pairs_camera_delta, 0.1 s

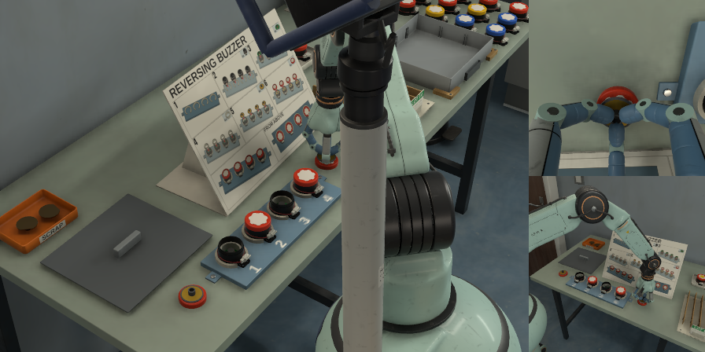R 141 -46 1944, 0 78 63, -91 25 -31, 8, tips 0 -13 131, 11 6 132, -11 6 131. Base. Camera 1996, 1 -78 -62

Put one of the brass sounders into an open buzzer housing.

position x=-1 y=-19 z=-18 grip=-8 thumb thumb_x=+0 thumb_y=+8 thumb_z=-6 index index_x=-13 index_y=-8 index_z=-11 middle middle_x=+13 middle_y=-8 middle_z=-11
